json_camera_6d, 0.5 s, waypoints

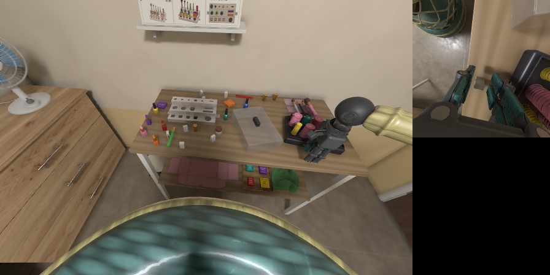R 443 69 628, 0 64 77, 24 -75 62, 37. Camera 582, 0 -64 -77
{"arm": {"position": [0.443, 0.069, 0.628], "rotation": [-0.970, -0.187, 0.153, 0.242, -0.748, 0.618], "gripper": 0.037}}

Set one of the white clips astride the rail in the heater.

{"arm": {"position": [0.443, 0.071, 0.630], "rotation": [-0.972, -0.180, 0.148, 0.233, -0.751, 0.618], "gripper": 0.012}}
